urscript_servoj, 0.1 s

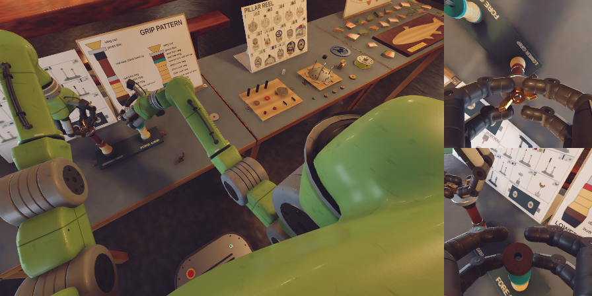R joints -6 -9 73 50 63 -81 70, 655 17 969, 56 66 -50, 76 -64 0, 16, tips 18 -17 128, 18 15 127, -18 23 130, -18 -24 130. L joints -4 39 57 19 65 -153 26, 644 153 978, 0 0 -100, -73 68 0, 7, tips 19 12 131, 18 -11 130, -18 -12 131, -18 12 131. Torso joints 623. Base. Camera 94 -35 1455, 46 -27 -85, -51 -86 0
servoj([-0.1122, -0.1565, 1.2774, 0.8742, 1.0971, -1.4053, 1.2263]) # right
rq_move(223) # right
set_thumb([0.018, -0.017, 0.128]) # right
set_index([0.018, 0.015, 0.127]) # right
set_middle([-0.018, 0.023, 0.130]) # right
set_ring([-0.018, -0.024, 0.130]) # right
servoj([-0.0784, 0.6892, 0.9962, 0.3239, 1.1265, -2.6726, 0.4570]) # left
rq_move(241) # left
set_thumb([0.019, 0.012, 0.131]) # left
set_index([0.018, -0.011, 0.130]) # left
set_middle([-0.018, -0.012, 0.131]) # left
set_ring([-0.018, 0.012, 0.131]) # left
set_torso([0.623])
set_base([0.000, 0.000, 0.0000])

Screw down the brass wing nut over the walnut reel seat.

servoj([-0.1098, -0.1626, 1.2747, 0.8777, 1.0990, -1.4019, 1.2195]) # right
set_middle([-0.018, 0.015, 0.127]) # right
set_ring([-0.018, -0.015, 0.127]) # right
servoj([-0.0817, 0.6827, 0.9913, 0.3406, 1.1249, -2.6792, 0.2537]) # left
set_thumb([0.019, 0.013, 0.131]) # left
set_index([0.018, -0.012, 0.130]) # left
set_ring([-0.018, 0.011, 0.130]) # left
set_torso([0.624])
set_base([0.000, 0.000, -0.0001])
